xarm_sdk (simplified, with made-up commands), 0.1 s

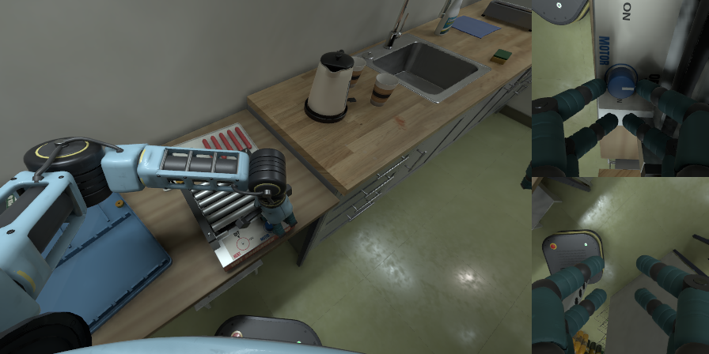R 329 -388 1068, 1 0 -100, -5 -100 0, 28, tips 18 -22 131, 19 22 131, -19 22 131, -19 -22 131. L 385 0 802, 8 -10 -99, 75 66 -1, 26, tips 18 21 129, 19 -20 130, -19 -10 127, -19 10 127. Base. Camera 126 4 1345, 58 5 -81, 8 -100 0
right.set_servo_cartesian([329.5, -388.1, 1068.2, 179.9, -0.3, -2.6])
right.set_gripper_position(217)
right.move_thumb(18.3, -22.3, 131.4)
right.move_index(18.6, 22.4, 131.0)
right.move_middle(-18.6, 22.3, 130.6)
right.move_ring(-18.6, -22.1, 130.6)
left.set_servo_cartesian([385.2, -0.1, 801.9, -179.5, 7.3, 131.6])
left.set_gripper_position(195)
left.move_thumb(18.3, 21.4, 129.2)
left.move_index(18.6, -20.5, 130.1)
left.move_middle(-18.6, -9.7, 127.1)
left.move_ring(-18.6, 9.9, 126.9)
base.move(0.0, 0.0, 0.0)

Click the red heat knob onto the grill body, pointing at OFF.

right.set_servo_cartesian([329.6, -388.0, 1068.1, 179.8, -0.3, -2.6])
right.move_middle(-18.6, 22.0, 130.6)
right.move_ring(-18.6, -22.5, 130.6)
left.set_servo_cartesian([385.0, 0.0, 809.4, -179.5, 7.3, 131.6])
left.set_gripper_position(188)
left.move_thumb(18.3, 20.2, 129.2)
left.move_index(18.6, -20.6, 130.0)
left.move_middle(-18.6, -9.9, 127.0)
left.move_ring(-18.6, 10.1, 126.9)
base.move(-0.2, 0.0, 0.0)
